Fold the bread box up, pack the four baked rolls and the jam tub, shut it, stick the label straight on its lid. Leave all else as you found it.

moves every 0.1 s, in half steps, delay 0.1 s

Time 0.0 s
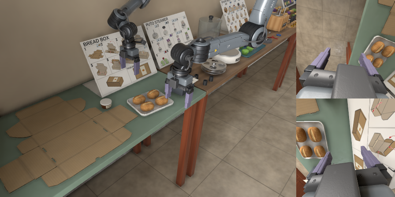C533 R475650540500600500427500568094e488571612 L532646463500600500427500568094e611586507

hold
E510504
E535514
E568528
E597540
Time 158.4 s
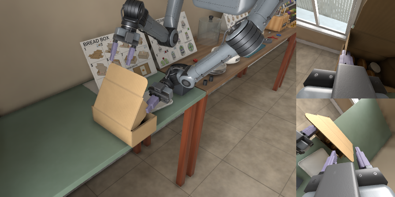C533 R470607474474589462412462471060e525609560 L498646447443533425419494559002e580569446

R490484472528452517500
R489498471525456515500
R480524465519468509500
R478538468512482505500
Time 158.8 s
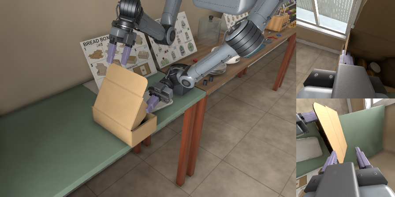C533 R468605467475592471434462436060e519603549 L498646447443533425419494559002e580569446

R487524485504492504500
R497508497
hold
hold
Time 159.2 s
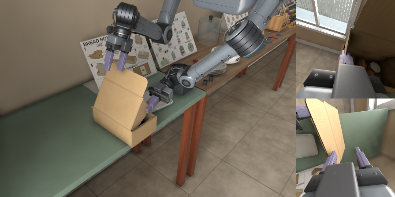C533 R465610464475593473439463430060e515601548 L498646447443533425419494559002e580569446

R515520516503500497500
R527542530507500493500
R528556531508500491500
R521564522510500490500
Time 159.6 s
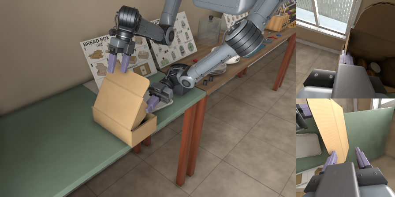C533 R469615468478594476437467429060e518603550 L498646447443533425419494559002e579569446

R509570508511500491500
R496570496510502493500
R484564482510502490500
R482550478510500490500 L500502503
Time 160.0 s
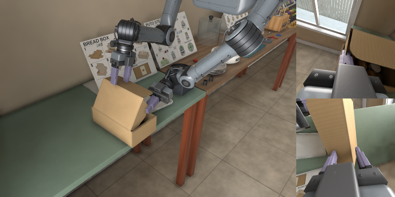C533 R470629470485598484435478427061e519604553 L498646447443533425419494558002e579569446

R503508494503500497500 L504508504494508503500
R527472515496500504500 L510512504487514505500
R526476516 L507510504490510505500
R509492505497502503500 L503504503
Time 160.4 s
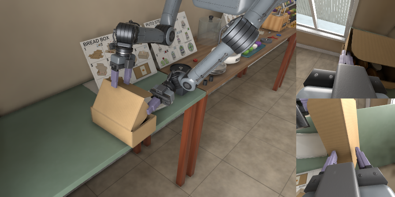C533 R472629470487598486435480426060e519604551 L499648447439527426422497563002e576567448

hold
hold
L500500500500502500517
hold
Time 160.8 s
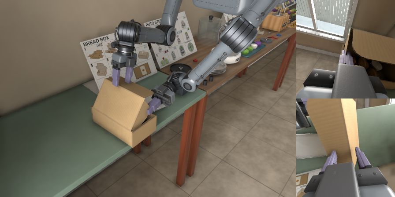C533 R472629470486598485435480427060e520604552 L499648447439527426422497563002e575567449

hold
hold
hold
hold
